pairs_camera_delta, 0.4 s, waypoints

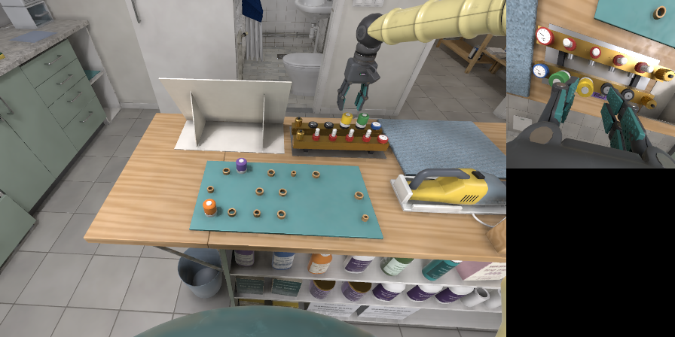R 341 -232 865, 0 69 72, -100 -3 3, 51. Base. Camera 622, 0 -70 -72

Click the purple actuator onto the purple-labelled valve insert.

position x=-77 y=+32 z=-44 rotation rx=-0.1 ry=+0.1 rz=-0.3 | base forward=+1 left=+0 turn_left=+0.0
